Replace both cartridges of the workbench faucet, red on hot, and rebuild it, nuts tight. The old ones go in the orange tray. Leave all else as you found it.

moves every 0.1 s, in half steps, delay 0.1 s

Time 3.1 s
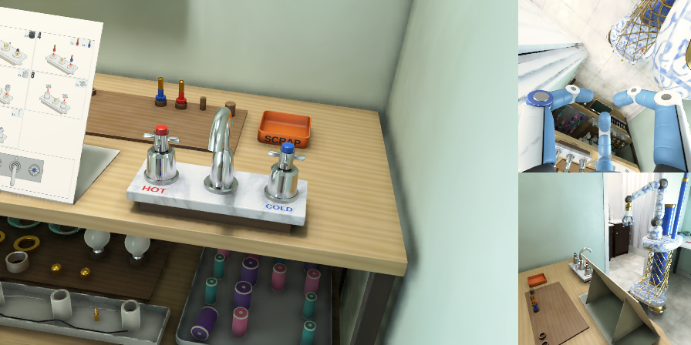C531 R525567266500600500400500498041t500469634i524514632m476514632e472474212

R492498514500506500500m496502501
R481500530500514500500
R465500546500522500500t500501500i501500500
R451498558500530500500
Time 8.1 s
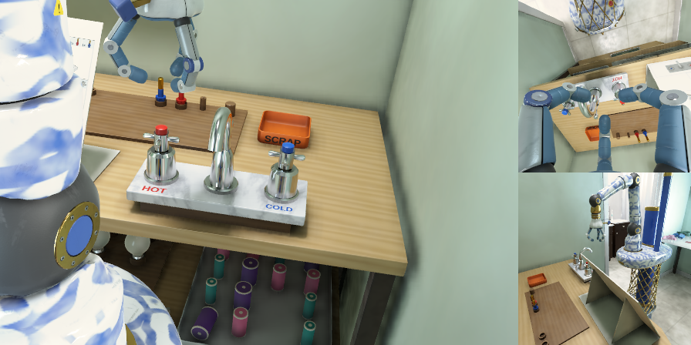C531 R475567414500600500438500578044t500470632i526515632m474515632e462475339

B524504496
B520503497
B517502498
B513502498
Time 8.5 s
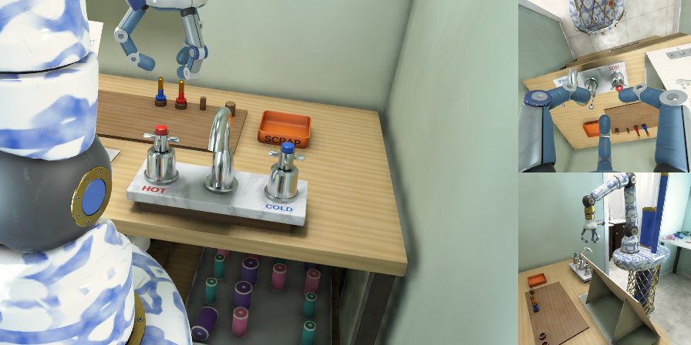C531 R475567423500600500438500579044t500470632i526515632m474515632e462475348

B509502499
hold
hold
hold
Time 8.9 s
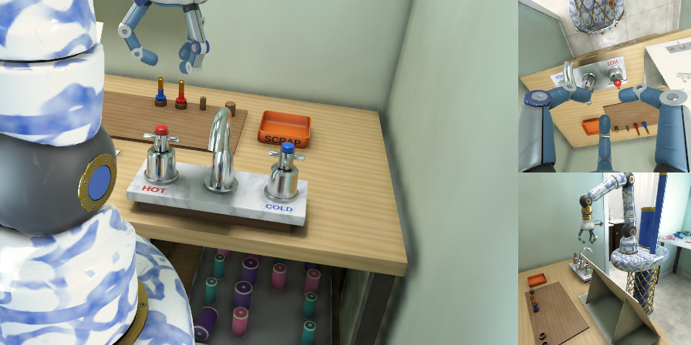C531 R475567425500600500438500579044t500470632i526515632m474515632e462475350

hold
hold
R499508504500504500500
R497520510500512500500
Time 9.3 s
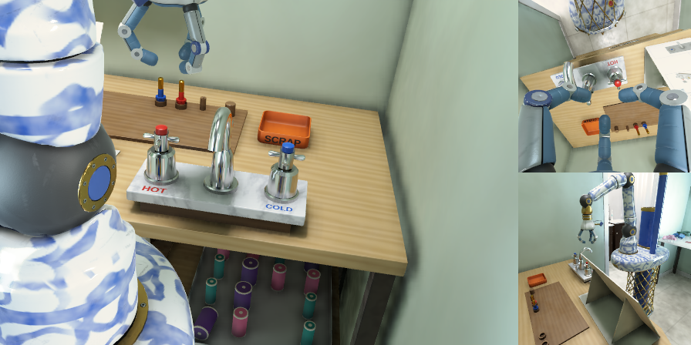C531 R475568425500600500439500580044t500470632i526515632m474515632e462475351

R496538520500522500500
R494552527500530500500
R490562533500536500500
R490566534502538501500
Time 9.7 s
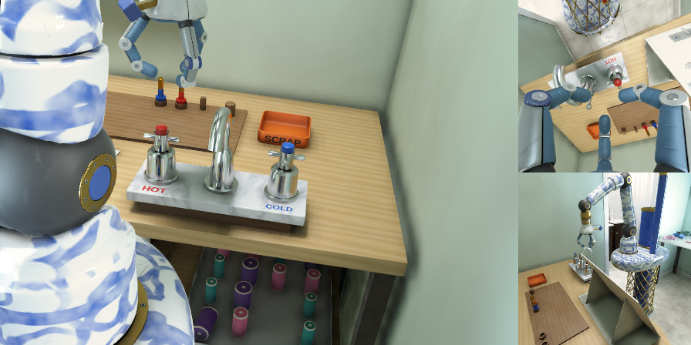C531 R474578431500600499457501590044t500470632i526515632m474515632e465476360

R491560531502536501500
R494552525502530501500
R496542520502524501500
R495532515500520500500
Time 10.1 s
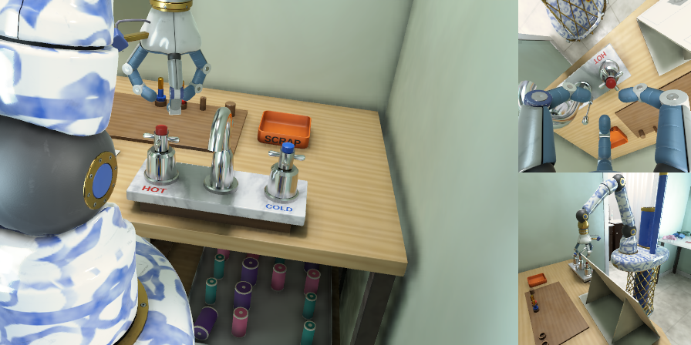C531 R472589436500600500477500597044t500470632i526515632m474515632e467480370

R497520511500512500500
R498512508502506501500
R499504502502504501500
R500500500
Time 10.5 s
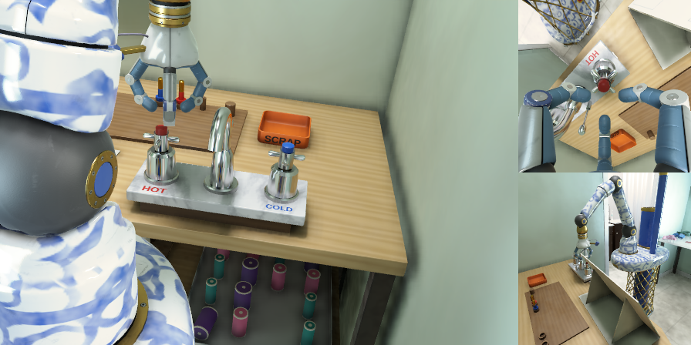C531 R472593438500600500486500599044t500470632i526515632m474515632e467481373

hold
hold
R501508498500502500500
R501518496500504500500
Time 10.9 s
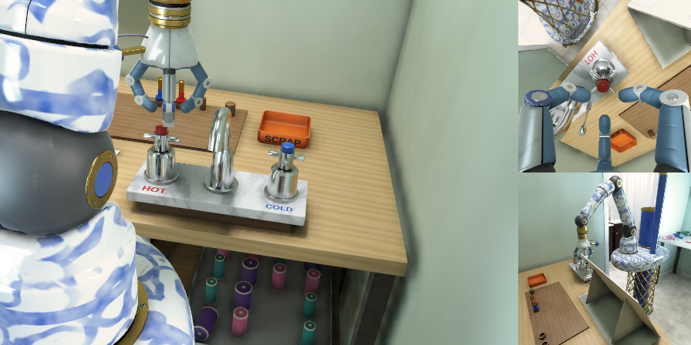C531 R472594438500600500487500599044t500470632i526515632m474515632e467481374

R502532499500504500500
R502542499
R501546498500502500500
R501542498
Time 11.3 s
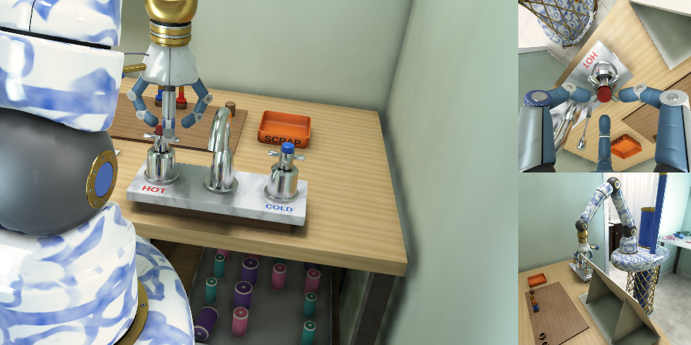C531 R472602438500600500489500599044t500470632i526515632m474515632e468484378

R497534497
R493522494t500503500i498499500m502499500
R490510493t500506500i496498500m504498500
R490502493
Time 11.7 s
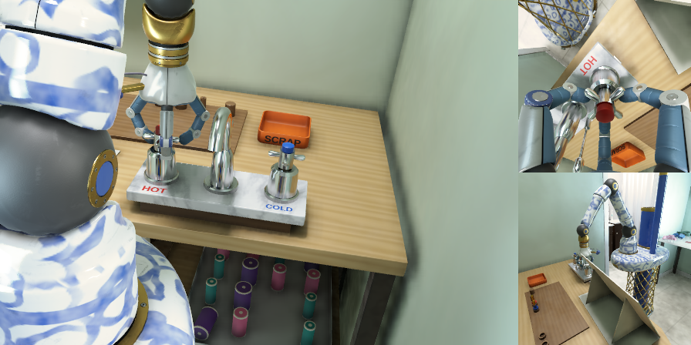C531 R470608437500600500489500599038t500474632i524514632m476514632e468485381

R493500496t500504500i496498500m504498500
Rt500503500i496497500m504497500
Ri496497500m504497500
Rt500502500i496497500m504497500
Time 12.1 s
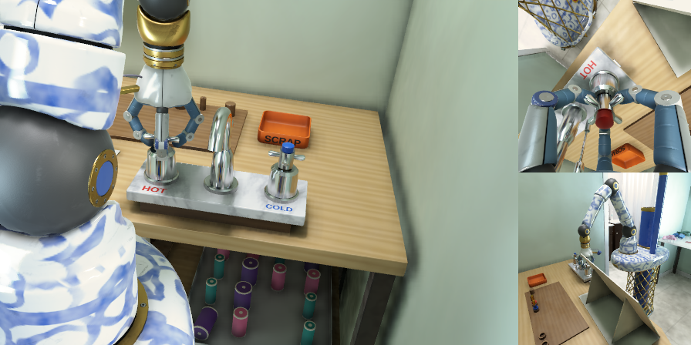C531 R470608436500600500489500599030t500478632i520511633m480511632e468485381

Rt500503500i501501500m504498500
Rt500503500i501501500m504498500
Rt500503500m504498500
Rt500499500m504498500
